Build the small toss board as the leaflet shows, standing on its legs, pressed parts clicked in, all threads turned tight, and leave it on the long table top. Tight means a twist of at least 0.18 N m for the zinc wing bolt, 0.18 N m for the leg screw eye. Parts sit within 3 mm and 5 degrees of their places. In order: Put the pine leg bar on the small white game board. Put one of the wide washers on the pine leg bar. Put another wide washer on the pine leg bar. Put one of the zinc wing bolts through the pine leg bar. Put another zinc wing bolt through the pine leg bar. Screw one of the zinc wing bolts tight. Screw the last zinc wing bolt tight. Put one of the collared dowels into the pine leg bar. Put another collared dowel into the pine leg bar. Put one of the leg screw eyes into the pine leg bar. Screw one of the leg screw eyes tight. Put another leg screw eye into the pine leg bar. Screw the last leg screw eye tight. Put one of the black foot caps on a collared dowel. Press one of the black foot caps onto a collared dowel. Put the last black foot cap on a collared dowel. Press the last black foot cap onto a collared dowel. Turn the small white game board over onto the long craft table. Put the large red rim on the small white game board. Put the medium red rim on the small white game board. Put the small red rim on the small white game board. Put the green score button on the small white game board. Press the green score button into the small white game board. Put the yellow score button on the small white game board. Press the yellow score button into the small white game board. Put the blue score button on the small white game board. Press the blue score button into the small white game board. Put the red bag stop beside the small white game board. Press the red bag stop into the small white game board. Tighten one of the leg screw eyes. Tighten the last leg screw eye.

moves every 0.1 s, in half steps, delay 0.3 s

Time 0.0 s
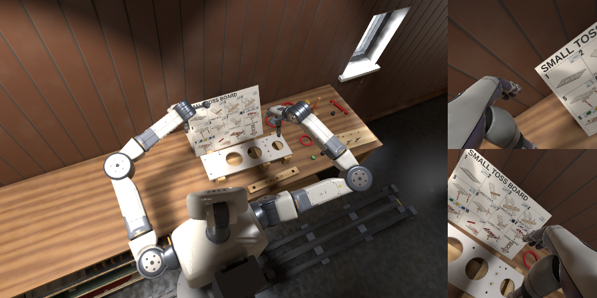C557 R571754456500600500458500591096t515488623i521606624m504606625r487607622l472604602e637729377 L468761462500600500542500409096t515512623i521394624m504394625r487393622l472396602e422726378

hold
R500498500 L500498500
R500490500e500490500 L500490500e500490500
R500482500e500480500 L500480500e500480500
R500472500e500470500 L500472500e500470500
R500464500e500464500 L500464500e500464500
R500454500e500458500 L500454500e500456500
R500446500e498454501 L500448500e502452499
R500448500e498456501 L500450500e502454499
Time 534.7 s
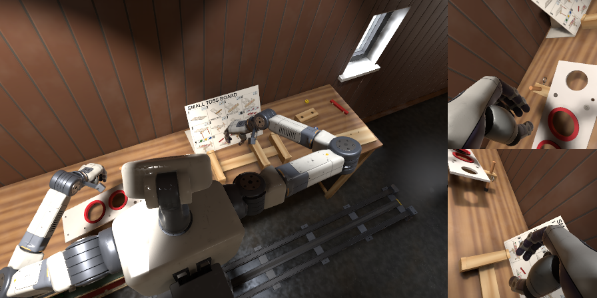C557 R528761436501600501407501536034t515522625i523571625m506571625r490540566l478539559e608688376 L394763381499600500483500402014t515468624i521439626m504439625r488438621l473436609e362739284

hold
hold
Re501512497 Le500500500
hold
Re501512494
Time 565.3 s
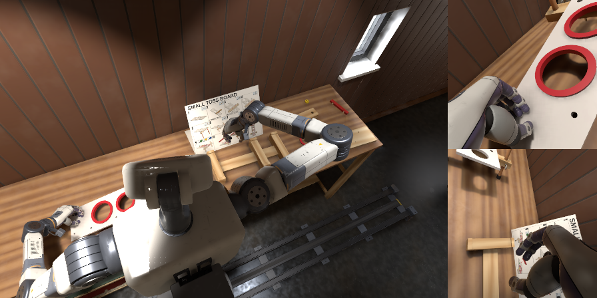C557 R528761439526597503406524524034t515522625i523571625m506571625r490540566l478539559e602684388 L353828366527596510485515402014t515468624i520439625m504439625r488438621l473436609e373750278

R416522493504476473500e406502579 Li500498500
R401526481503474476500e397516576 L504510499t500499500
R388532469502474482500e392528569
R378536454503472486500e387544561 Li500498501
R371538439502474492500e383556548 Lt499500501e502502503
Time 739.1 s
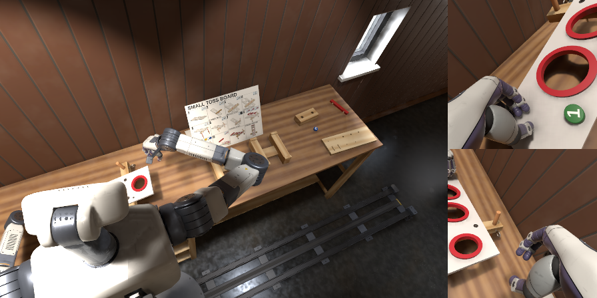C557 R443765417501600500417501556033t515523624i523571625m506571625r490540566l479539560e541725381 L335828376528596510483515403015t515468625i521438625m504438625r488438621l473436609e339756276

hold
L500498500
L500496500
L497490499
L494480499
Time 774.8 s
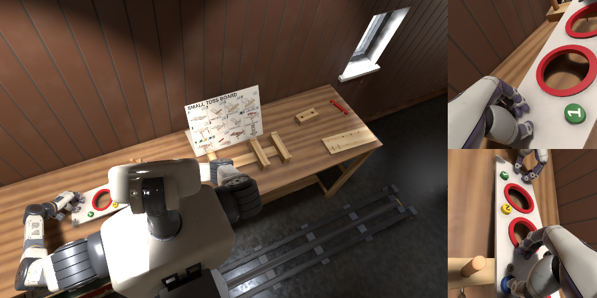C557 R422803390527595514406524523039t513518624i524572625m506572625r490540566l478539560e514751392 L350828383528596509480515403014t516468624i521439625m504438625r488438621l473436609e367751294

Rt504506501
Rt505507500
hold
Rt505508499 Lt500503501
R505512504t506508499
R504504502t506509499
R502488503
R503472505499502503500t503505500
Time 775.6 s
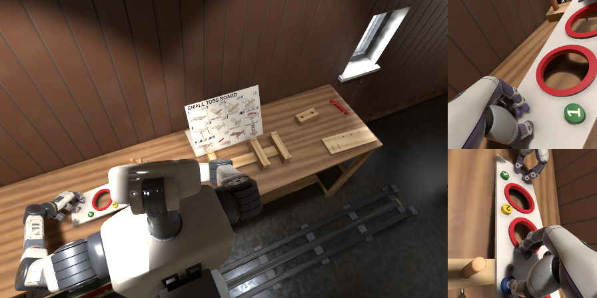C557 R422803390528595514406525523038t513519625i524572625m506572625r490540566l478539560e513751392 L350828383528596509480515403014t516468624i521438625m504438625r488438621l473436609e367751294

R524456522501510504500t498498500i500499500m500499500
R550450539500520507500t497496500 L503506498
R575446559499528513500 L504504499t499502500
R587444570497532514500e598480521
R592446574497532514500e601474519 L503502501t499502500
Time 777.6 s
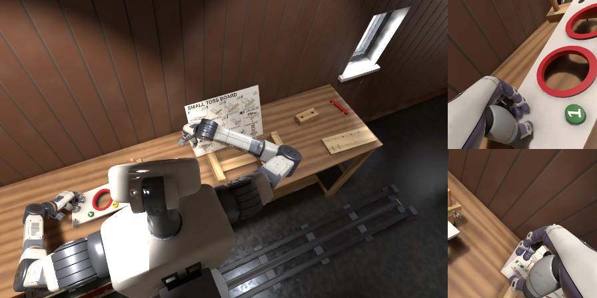C557 R480762435500600500442500582034t515522624i524571625m506571625r490540566l478539560e574729394 L350827383528596510480515403014t515467625i521438625m504438625r488438621l473436609e367751293

L498494501
L497486499
L499470498
L507454496499500503500
L528430496497500507500
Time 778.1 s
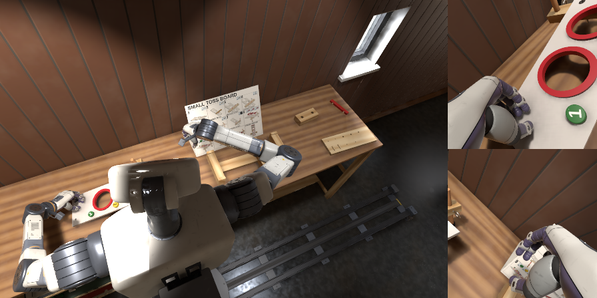C557 R480763435500600500442500582034t515522624i524571625m506571625r490540566l478539560e574729394 L350826383528596510480515403014t515467625i521438625m504438625r488438621l473436609e366751293

L554412495495498511500
L572398496494498513500
L577396497494498513500
L577394497496498512500
L577394497496498512500
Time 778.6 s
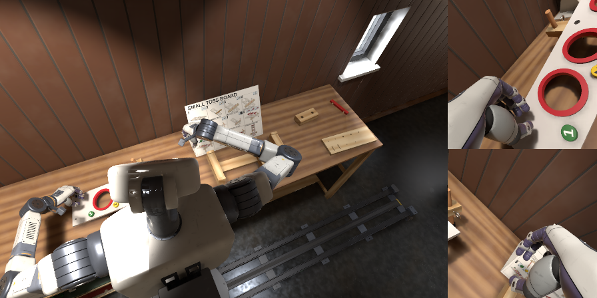C557 R480763435500600500442500582034t515522624i524571625m506571625r490540566l478539560e574729394 L356810382522597507480512403014t515467625i521438625m504438625r488438621l473436609e361745282

L579394496494498513500
L577396497493498512500
L575396498493498512500
L573400497496498512500
L557422499497498509500
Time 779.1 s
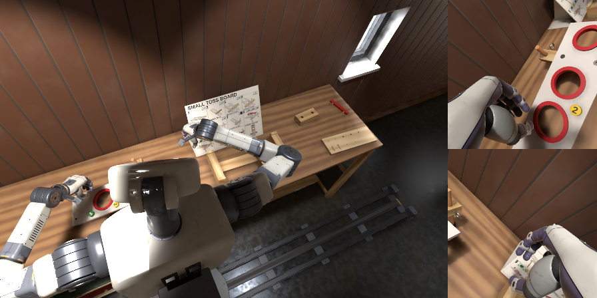C557 R480763435500600500442500582034t515522624i524571625m506571625r490540566l478539560e574729394 L376783380509600503481505402014t515467625i521438625m504438625r488438621l473436609e353734274

L539444498497498507500
L519472500
hold
hold
hold
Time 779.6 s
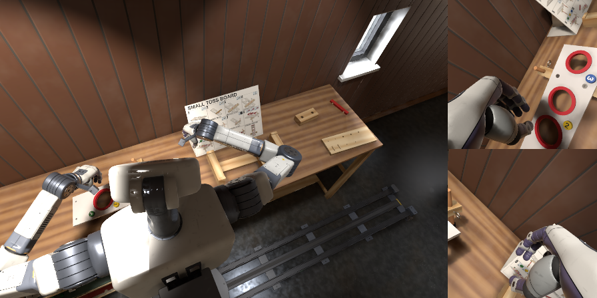C557 R480763435500600500442500582034t515522624i524571625m506571625r490540566l478539560e574729394 L390763379500600501482501402014t515467625i521438625m504438625r488438621l473436609e352733282

hold
hold
hold
hold
hold
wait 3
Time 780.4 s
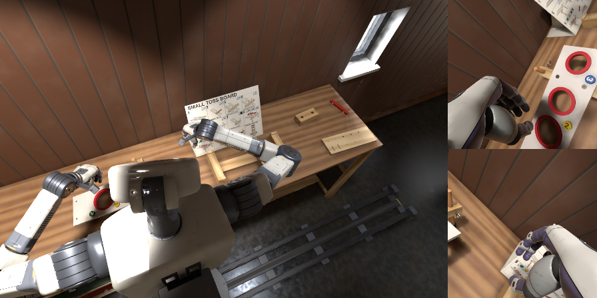C557 R480763435500600500442500582034t515522624i524571625m506571625r490540566l478539560e574729394 L390762379500600500482500402014t515467625i521438625m504438625r488438621l473436609e352733283

hold
hold
hold
hold
hold
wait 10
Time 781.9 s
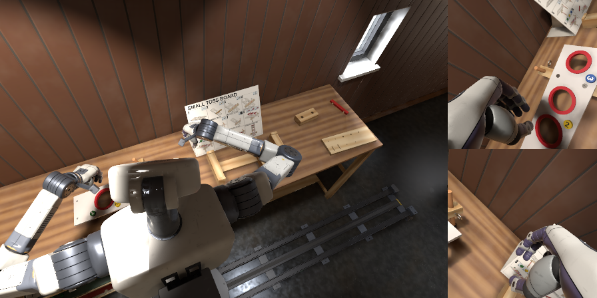C557 R480763435500600500442500582034t515522624i524571625m506571625r490540566l478539560e574729394 L390762379500600500482500402014t515467625i521438625m504438625r488438621l473436609e352733282

hold
hold
hold
hold
hold
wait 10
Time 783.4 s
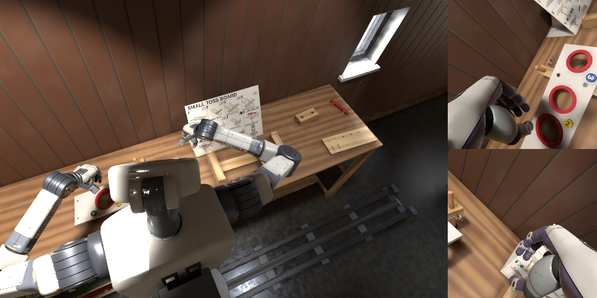C557 R480763435500600500442500582034t515522624i524571625m506571625r490540566l478539560e574729394 L390762379500600500482500402014t515467625i521438625m504438625r488438621l473436609e352733282

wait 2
B500499500
B500495500
B500490500
B500485500
R504500502498502501500 B500479500
B500474500
B500469500
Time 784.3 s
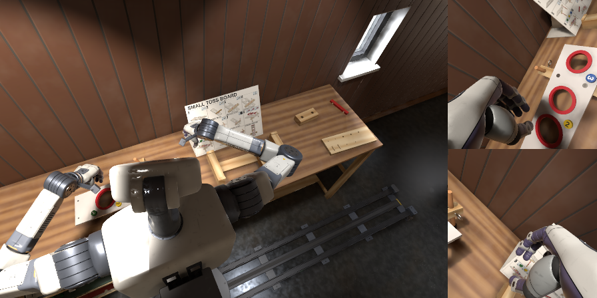C557 R481763435500600501442500582034t515522624i524571625m506571625r490540566l478539560e575729395 L391762380500600500482500402014t515467625i521438625m504438625r488438621l473436609e354733283

B500465500
B501460501
B501456501
B500452500
B500448500
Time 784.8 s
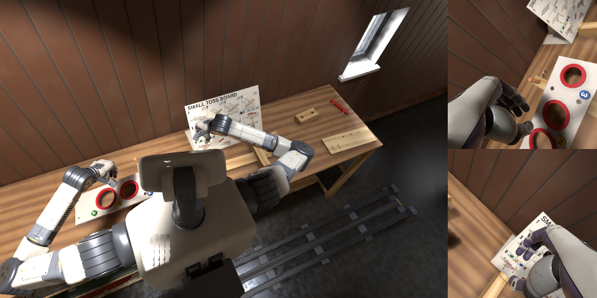C557 R495762442500600500443500582034t515522624i524571625m506571625r490540566l478539560e589729401 L405762386500600500482500402014t515467625i521438625m504438625r488438621l473436609e367733290

B500445500
B500441500
B500439500
B501435500
B501434501
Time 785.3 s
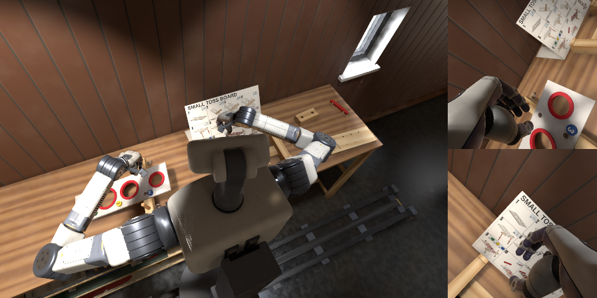C557 R520762453500600500443500582034t515522624i524571625m506571625r490540566l478539560e614729413 L430762398500600500482500402014t515467625i521438625m504438625r488438621l473436609e392733301

B500431501
B500430500
B500428500
B500427500
B500427500
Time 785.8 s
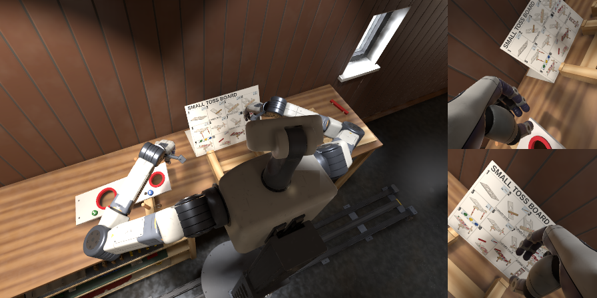C557 R552763468500600500443500582034t515522624i524571625m506571625r490540566l478539560e646729428 L463762413500600500483500402014t515467625i521438625m504438625r488438621l473436609e425733316

B501426501
B501426501
B500427500
R502500499 B500429500
B500430500
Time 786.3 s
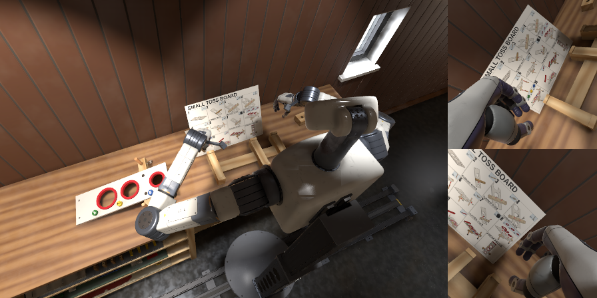C557 R589763485500600500443500582034t515522624i524571625m506571625r490540566l478539560e683729445 L499762430500600500483500402014t515467625i521438625m504438625r488438621l473436609e461733333

L499500498 B500431501
B500433501
B500436500
B500439500
B500441500
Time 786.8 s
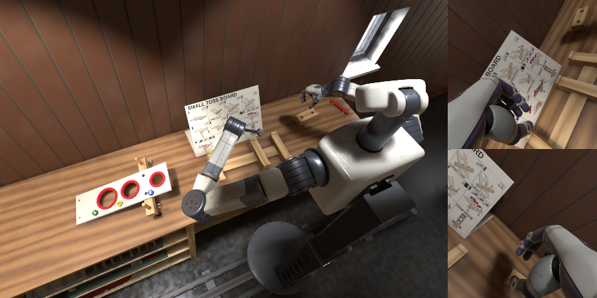C557 R625763502500600500443500582034t515522624i524571625m506571625r490540566l478539560e718729462 L535762446500600500483500401014t515467625i521438625m504438625r488438621l473436609e497733349

B500445500
B500448500
B500452500
B500456500
B500460501
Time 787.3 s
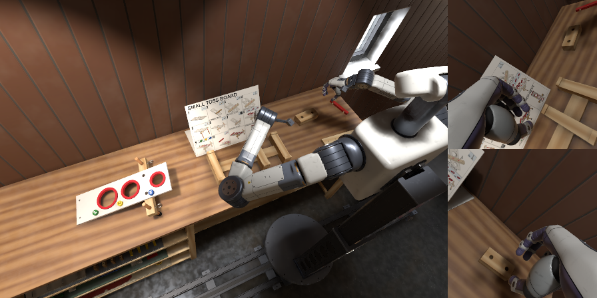C557 R655763516500600500443500582034t515522624i524571625m506571625r490540566l478539560e749729476 L566762460500600500483500401014t515467625i521438625m504438625r488438621l473436609e528733363

B500465501
B500470500
B500476500
B500480500
B500485500
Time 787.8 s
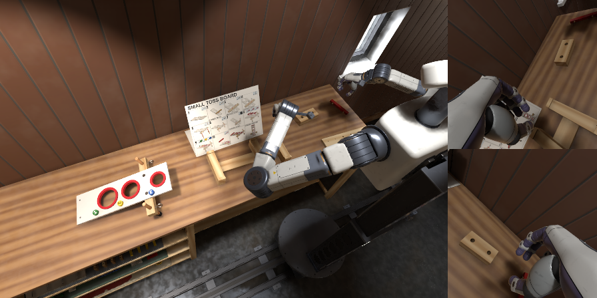C557 R676763526500600500442500582034t515522624i524571625m506571625r490540566l478539560e770729486 L587762470500600500483500401014t515467625i521438625m504438625r488438621l473436609e549733373

B500490500
B500495500
hold
hold
hold
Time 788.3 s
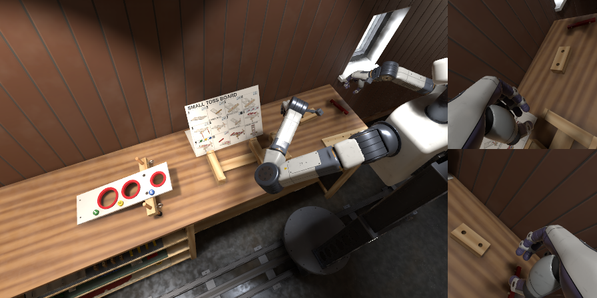C557 R685763530500600500442500582034t515522624i524571625m506571625r490540566l478539560e779729490 L596762474500600500483500401014t515467625i521438625m504438625r488438621l473436609e558733377

hold
hold
hold
hold
hold
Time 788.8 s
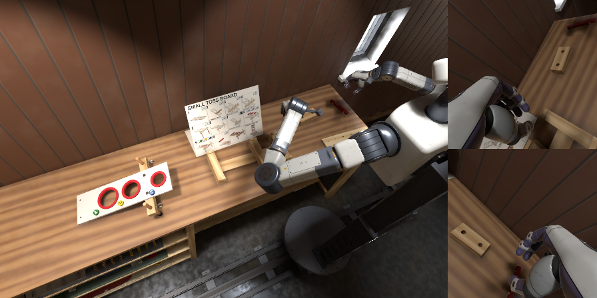C557 R685763530500600500442500582034t515522624i524571625m506571625r490540566l478539560e779729490 L596762474500600500483500401014t515467625i521438625m504438625r488438621l473436609e558733377

R506516508500512500500t500497500i500503500m500503500
R514536517500526500500
R524564532500544500500
R533586546500560500500
R539598551500570500500
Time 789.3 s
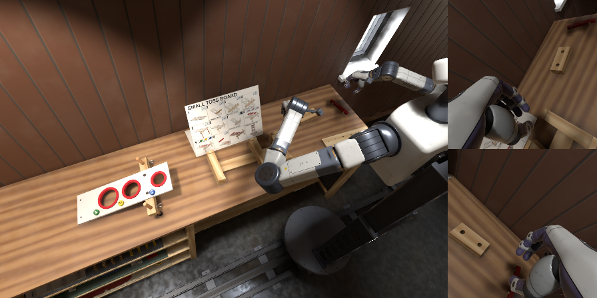C557 R686764531500600500445500583035t515522624i524572625m506572625r490540566l478539560e779730490 L596762474500600500483500401014t515467625i521438625m504438625r488438621l473436609e559733377

R539600551502574499500
R539602551502574499500
R538602554502574499500e442548488
R540602553502574499500
R539600556502574499500
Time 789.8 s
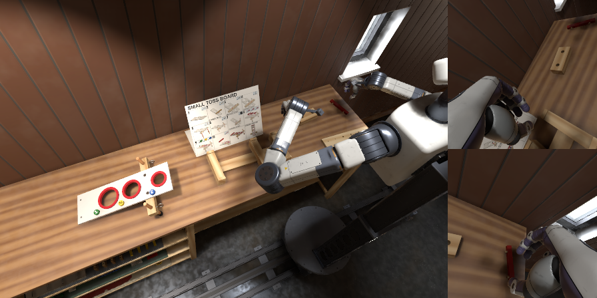C557 R694785542499600499494501600039t515520624i524574625m506574625r490540566l478539560e773741485 L596762474500600500483500401014t515467625i521438625m504438625r488438621l473436609e559733377

R538600554502574499500
R536594551502570499500
R528574539502554499500
R518550527502538499500
R510524515502520499500
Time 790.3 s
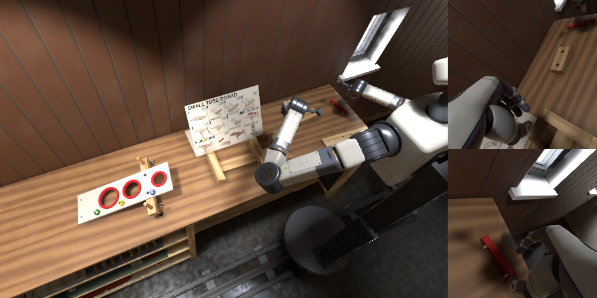C557 R704811555499600500556500583039t515520624i524574625m506574625r490540566l478539560e756752483 L596762474500600500483500401014t515467625i521438625m504438625r488438621l473436609e559733377

hold
hold
hold
hold
R500502500
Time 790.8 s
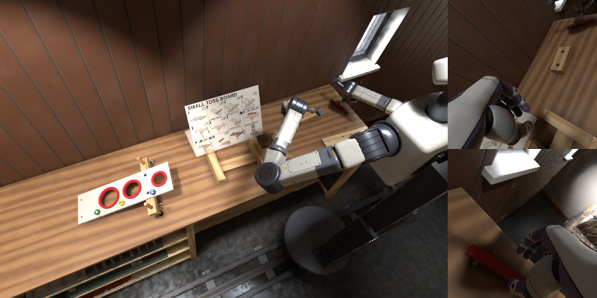C557 R709822561500600500578500563039t515520624i524574625m506574625r490540566l478539560e743754484 L596762474500600500483500401014t515467625i521438625m504438625r488438621l473436609e559733377

hold
hold
hold
hold
hold
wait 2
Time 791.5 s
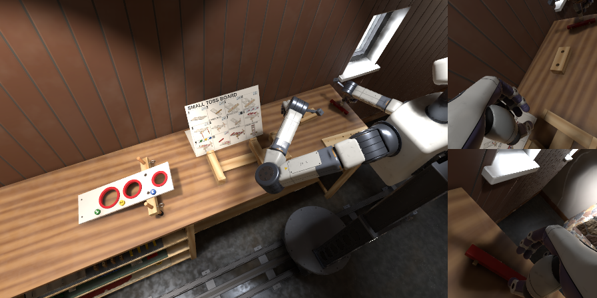C557 R709822561500600501577500563039t515520624i524574625m506574625r490540566l478539560e743754484 L596762474500600500483500401014t515467625i521438625m504438625r488438621l473436609e559733377

hold
R500506500
R501514497
R501524497
R501532497
R501534497
R499532498e489500502
R499526498
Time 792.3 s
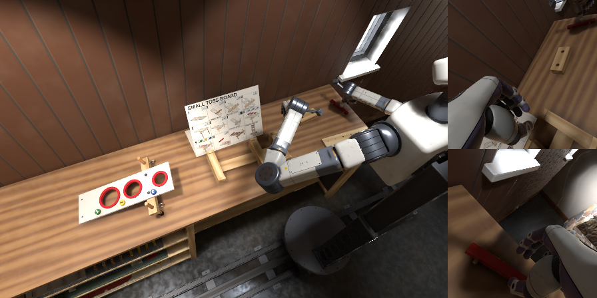C557 R709825561500600500577500563039t515520624i524574625m506574625r490540566l478539560e742755484 L596762474500600500483500401014t515467625i521438625m504438625r488438621l473436609e559733377

R500522500
R500518500
R498512501
hold
hold
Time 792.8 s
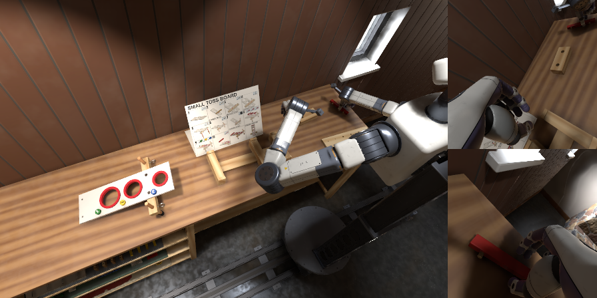C557 R709833561500600500577500563039t515520624i524574625m506574625r490540566l478539560e739755484 L596762474500600500483500401014t515467625i521438625m504438625r488438621l473436609e559733377

hold
Rt500505500i500496500m500495500
hold
Ri500496500m500495500
Rt500504500i500496500m500495500
Ri500496500m500495500
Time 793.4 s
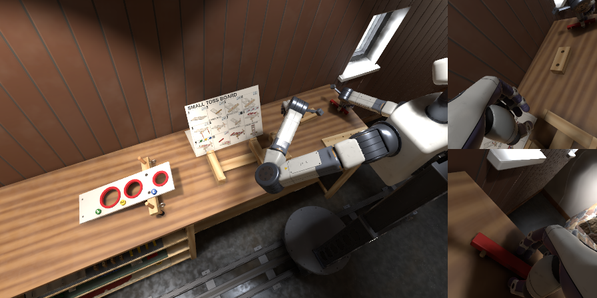C557 R709834561500600501577500563038t515520624i524573625m506573625r490540566l478539560e738755484 L596762474500600500483500401014t515467625i521438625m504438625r488438621l473436609e559733377

Rt500503500i500496500m500495500
Rt500503500i500496500m500495500
Rt499504500i500496500m500495500
Ri500496500m500495500
Rt500501500i500496500m500499500
